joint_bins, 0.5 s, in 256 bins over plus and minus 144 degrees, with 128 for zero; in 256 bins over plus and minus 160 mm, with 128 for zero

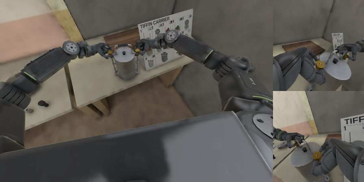R joints 61 44 -70 79 124 -39 5, 587 -96 193, -28 79 -55, 94 33 -1, 19, tips 13 17 90, 14 61 91, 5 36 61, -9 34 53, -18 32 48. L joints 64 39 -75 79 119 -33 13, 599 54 191, -24 -79 -56, -96 29 1, 19, tips 14 -17 90, 14 -61 91, 5 -36 62, -8 -34 53, -18 -34 47. Torso joints 766. Base. Camera 117 -11 616, 45 -8 -89, -17 -98 0

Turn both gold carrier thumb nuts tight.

131 120 130 113 131 111 117 58 128 128 128 128 128 128 128 128 128 128 128 130 128 128 129 136 131 114 136 93 141 173 59 128 128 128 128 128 128 128 128 129 128 129 130 128 128 131 129 128 128 128
